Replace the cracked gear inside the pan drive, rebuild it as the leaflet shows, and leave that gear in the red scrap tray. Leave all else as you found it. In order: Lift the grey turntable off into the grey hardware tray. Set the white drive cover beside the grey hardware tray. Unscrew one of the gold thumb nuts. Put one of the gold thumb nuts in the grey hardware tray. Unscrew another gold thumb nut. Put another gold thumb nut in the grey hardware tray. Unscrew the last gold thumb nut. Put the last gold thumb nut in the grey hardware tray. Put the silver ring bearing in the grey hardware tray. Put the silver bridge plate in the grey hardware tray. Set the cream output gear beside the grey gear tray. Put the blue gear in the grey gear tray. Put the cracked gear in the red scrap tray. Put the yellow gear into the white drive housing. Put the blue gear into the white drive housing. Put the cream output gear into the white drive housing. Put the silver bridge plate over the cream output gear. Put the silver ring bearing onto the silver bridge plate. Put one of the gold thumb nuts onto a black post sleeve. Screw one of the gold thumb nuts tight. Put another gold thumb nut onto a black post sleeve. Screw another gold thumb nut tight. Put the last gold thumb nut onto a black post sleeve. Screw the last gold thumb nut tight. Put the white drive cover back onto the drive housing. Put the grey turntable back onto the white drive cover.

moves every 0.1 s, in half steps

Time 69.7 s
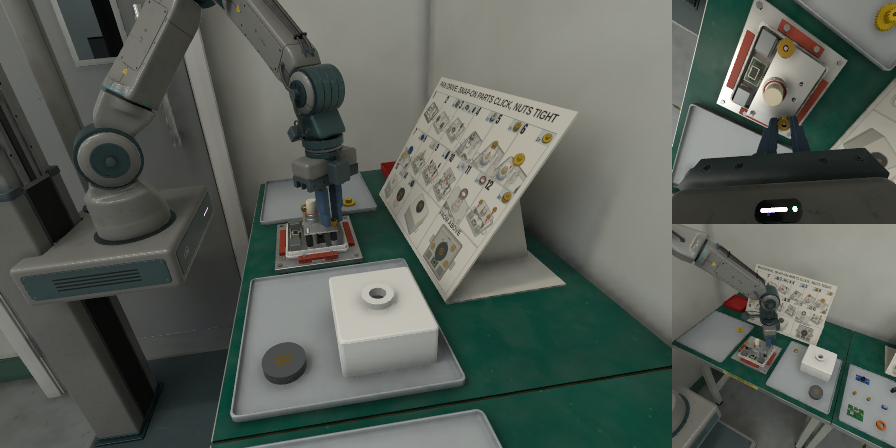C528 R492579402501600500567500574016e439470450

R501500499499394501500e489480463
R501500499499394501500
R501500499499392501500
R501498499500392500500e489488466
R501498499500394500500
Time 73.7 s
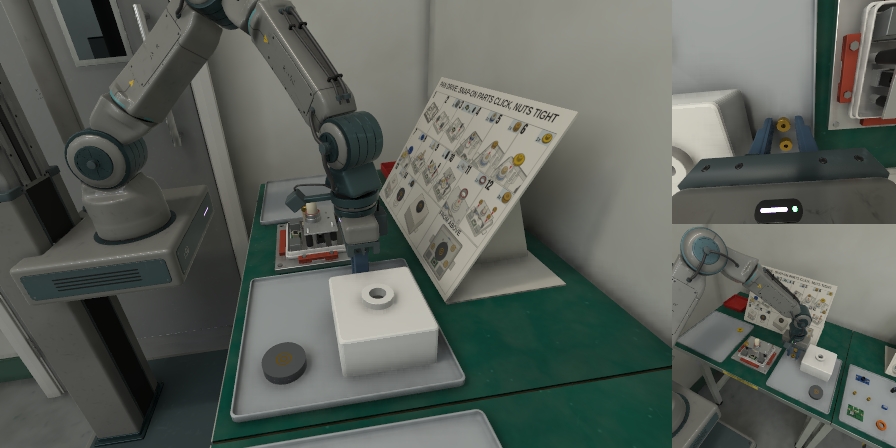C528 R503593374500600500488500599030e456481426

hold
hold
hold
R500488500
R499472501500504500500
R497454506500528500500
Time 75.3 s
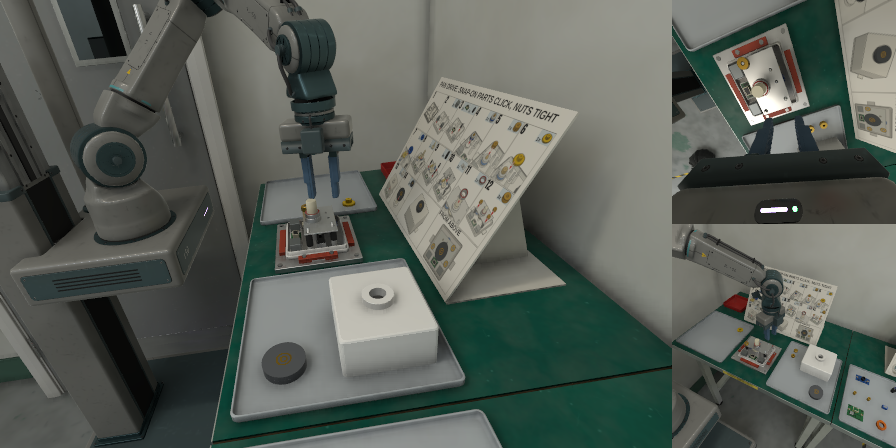C528 R489563400501600499597499476030e438474462

R463490568501612501500e470530589
R463500568501610499500e472540588
R465508567501610499500e475550588
R468518561500610500500e483560582
R473530550501608501500e492566571
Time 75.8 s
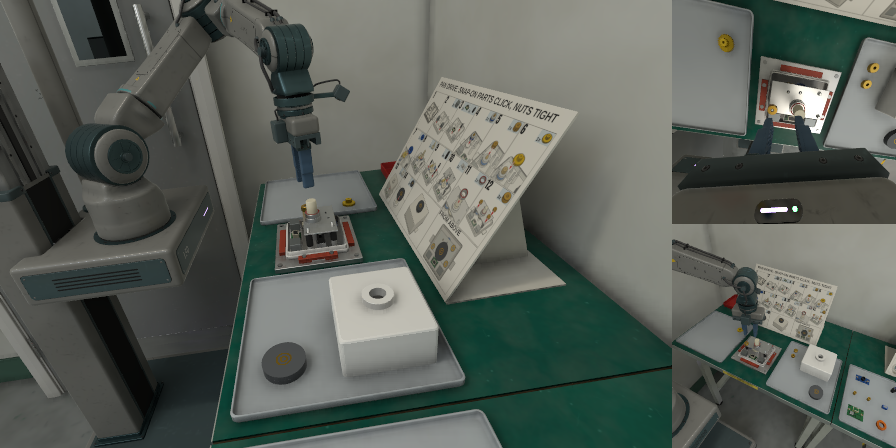C528 R480565417500600499528499404030e431486486

R483538534501592501500e503562551
R490544518500570500500e511552534
R496548507500540500500e516538518
R497548503e516524507
R500536500e513514501
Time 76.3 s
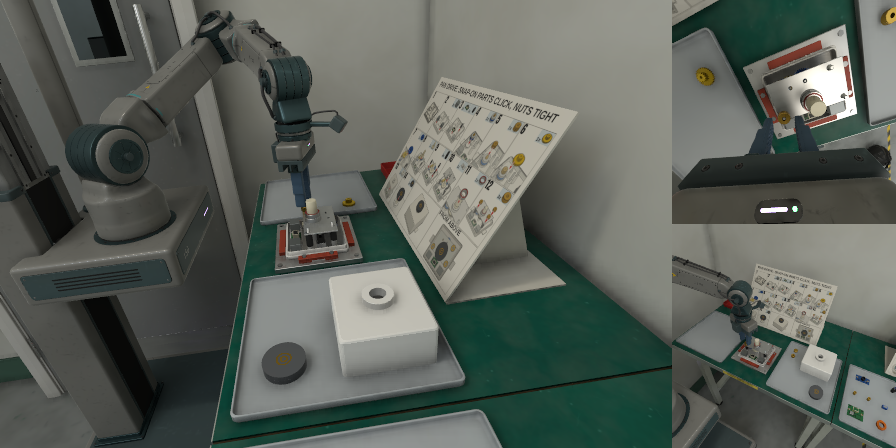C528 R478577421499600500485500401030e433498494

R500522500e507510501
R500512500
R500506500
hold
hold
hold
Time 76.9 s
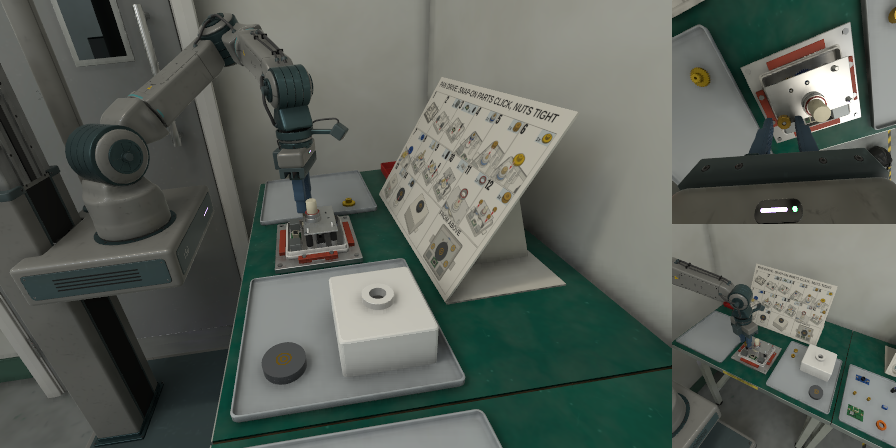C528 R478580421500600500485500401030e434500494

R500500500500500500470
hold
hold
hold
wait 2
R500500500500454500500
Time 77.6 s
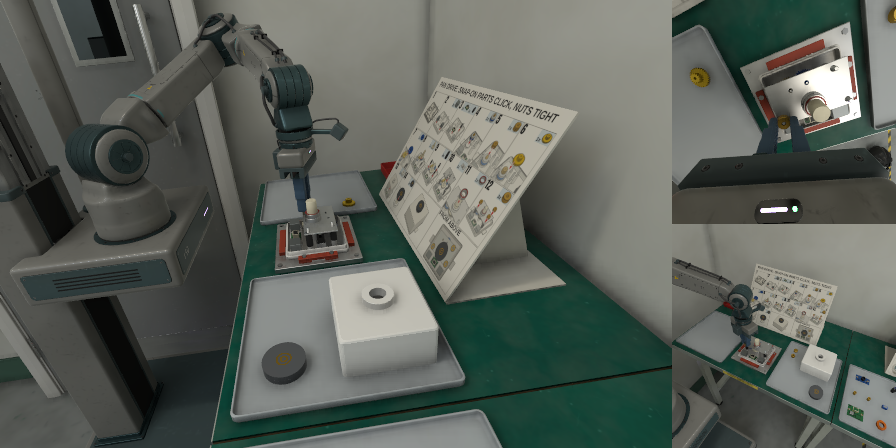C528 R478580421500600499489499401017e434500494

R500500497500408500500
R500500497500390500500e487450470
R500500497501388501500
R500500497501388501500e489452466
R501500499500390500500
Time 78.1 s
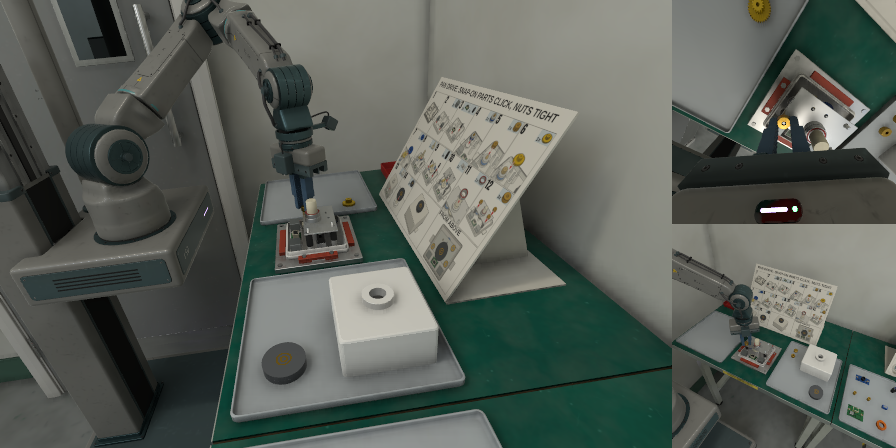C528 R478580420500600500579500439017e431487486

R501500499500390500500
R503500497500390500500
R503500497499390501500e489456455
R503500497499390501500
R501500499500390500500e489460449
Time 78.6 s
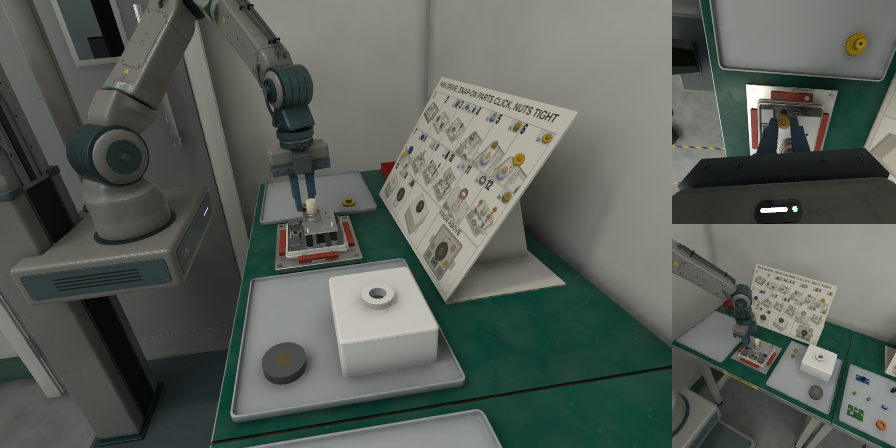C528 R478580420500600500593500537016e427474474

R503502500501390501500
R503502500499390501500
R503502500500390500500e490468448
R503502500500390500500
R503502500499390501500
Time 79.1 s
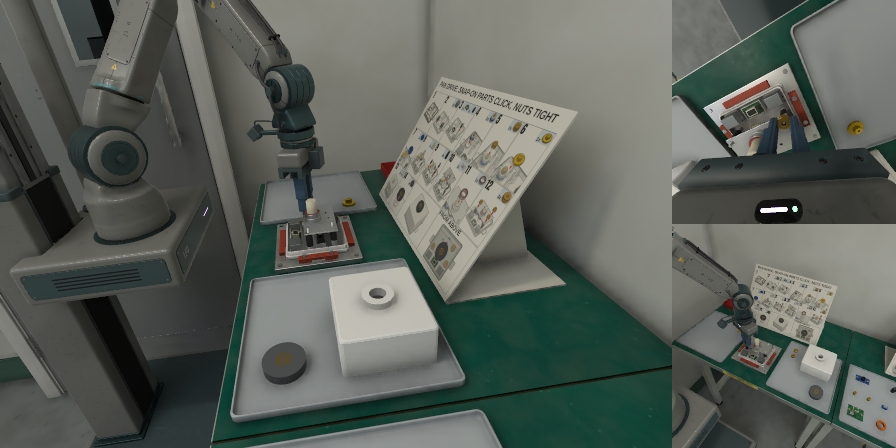C528 R479580421500600500515500599016e424464460

R503502500500390500500e493480453
R503502500500390500500
R501502499500390500500
R501502499500390500500
R501502499499390501500e496490467
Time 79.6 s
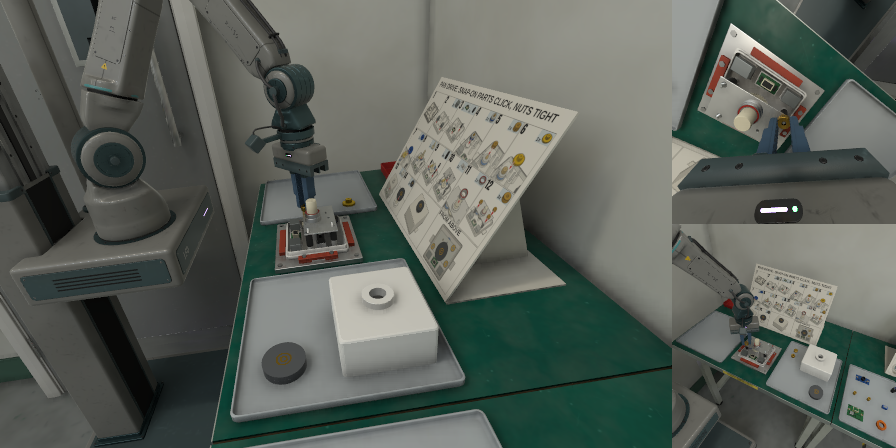C528 R478580421500600500422500563016e422459447

R500502500499390501500
R500502500500390500500
R501502499500390500500
R501502499500390500500e499494476
R501502499500396500500
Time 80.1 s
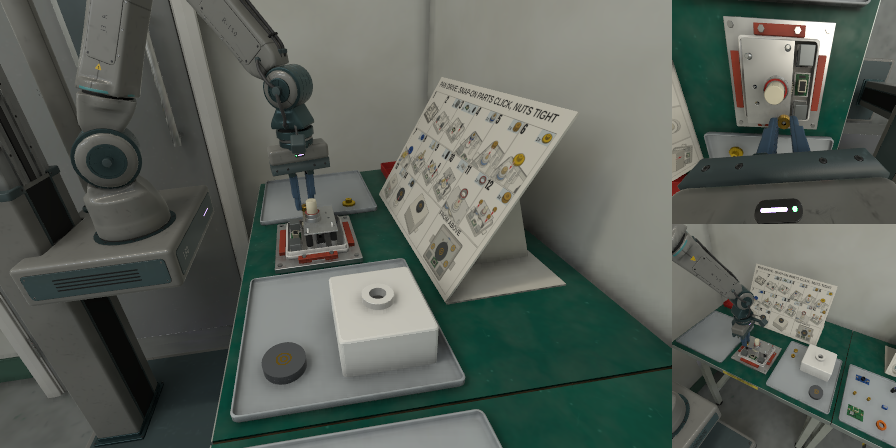C528 R478579421500600500406500465016e420457439

R501502499500436500500
R501502499500478500500
hold
hold
R500500500500500500500
hold
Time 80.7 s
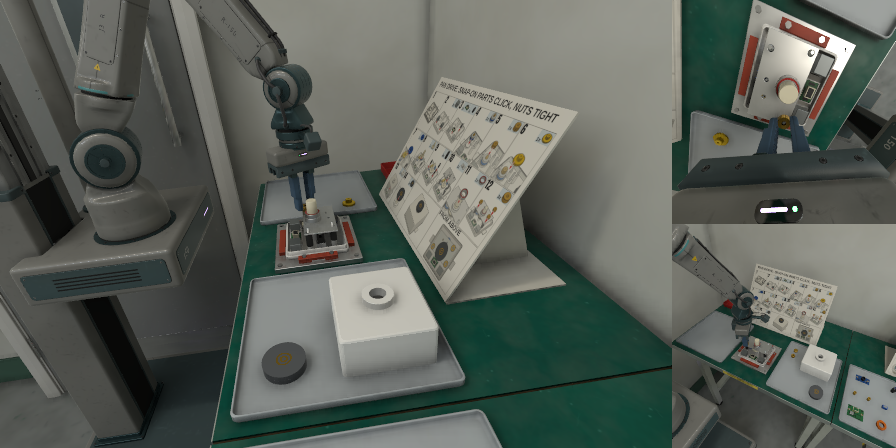C528 R478579421500600500415500447016e420457437

hold
hold
R500500500500502500510
hold
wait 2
R500500500500502500500
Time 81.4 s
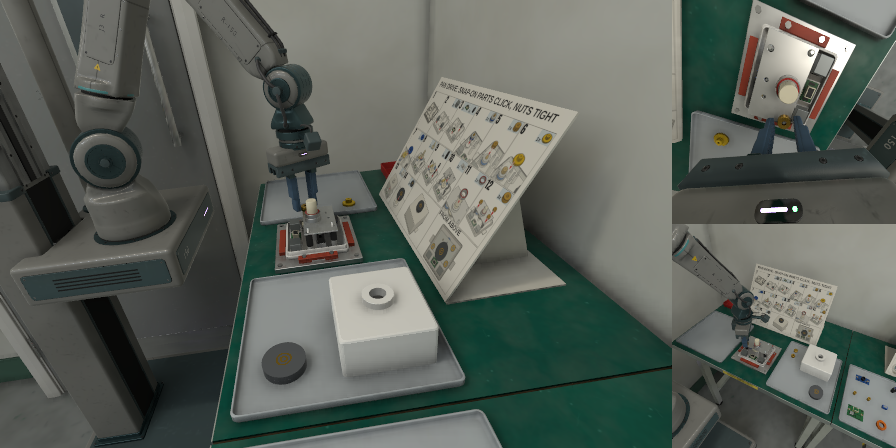C528 R478579421500600500415500448026e420457437

R501502499500538500500
R501502496500582500500
R500500497500606500500
R500500500500610500500e504506530
R500500500500610500500
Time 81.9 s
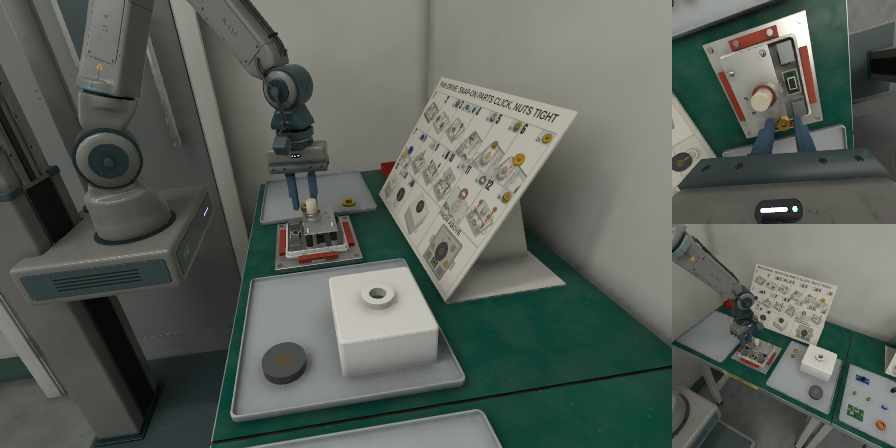C528 R478580421500600500401500516026e421458441

R501500499500610500500
R500500497501612499500e506510537
R500502500500610500500
R500500503500610500500
R500500500500610500500
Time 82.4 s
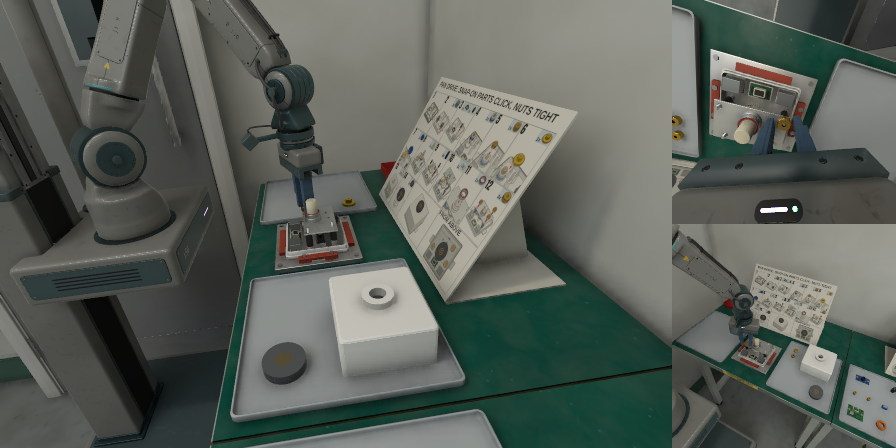C528 R478580421500600500465500594026e422460451

R499500499500610500500e507520547
R500500500500610500500
R500500500501610499500e509526554
R501500499501610499500
R500500500500610500500
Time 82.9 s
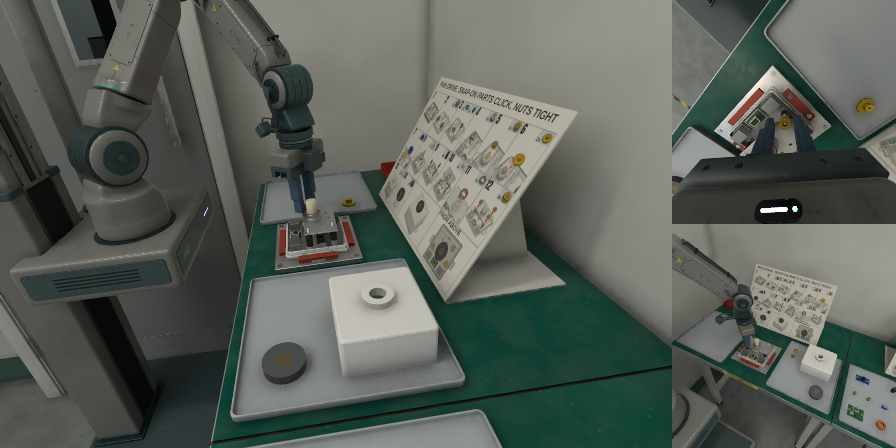C528 R478580421500600500563500578026e425467464

R500500500500610500500e513538558
R500500500500610500500
R500502500500610500500
R500502500500610500500
R500500500499610499500e516550549
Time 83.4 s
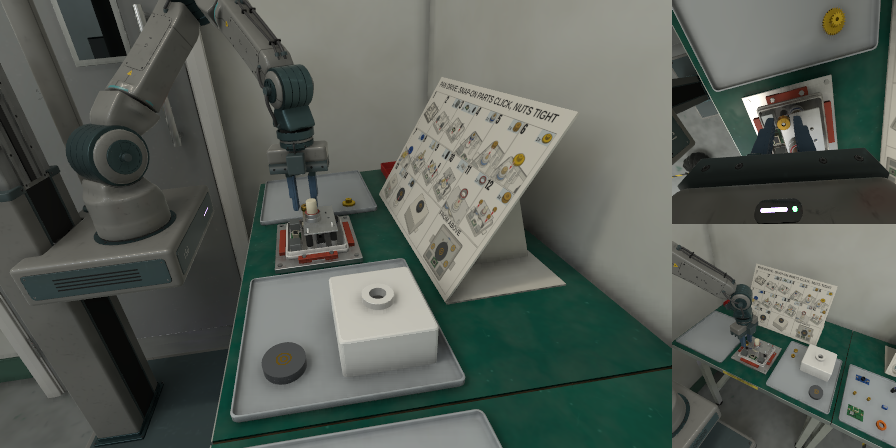C528 R478580421499600500599501485026e428478479

R500500500499610499500
R500500500501610499500e516552541
R500500500501610499500
R500500500500608500500
R500500500500574500500
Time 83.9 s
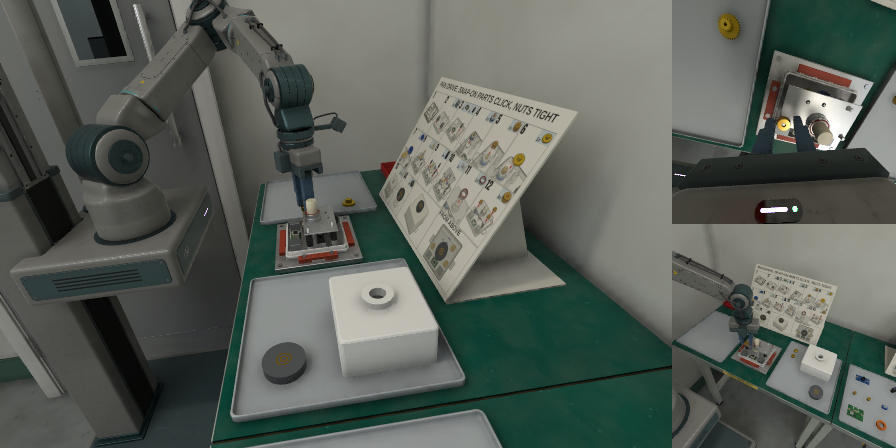C528 R478580421500600500538500407026e432492490

hold
R500502500500504500500
R500502500500500500474
R500500500
hold
